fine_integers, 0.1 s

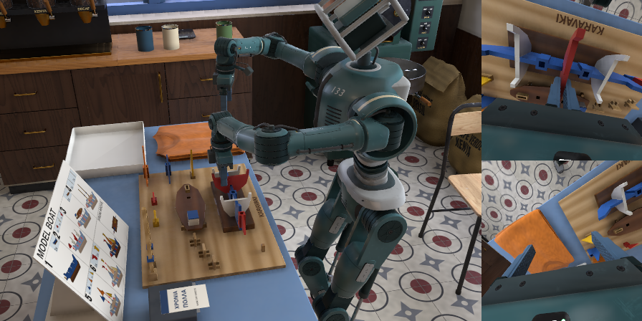R 400 -302 1115, 1 1 -100, 26 97 1, 110. L 452 -10 976, -1 0 -100, -5 100 0, 7. Base. Camera 591 1295 1809, -13 -86 -50, -99 16 -1
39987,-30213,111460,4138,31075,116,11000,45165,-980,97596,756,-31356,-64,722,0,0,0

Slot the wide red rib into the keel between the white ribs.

39988,-30215,111458,4138,31075,115,11000,45154,-984,97155,754,-31356,-62,24,-19,-20,1
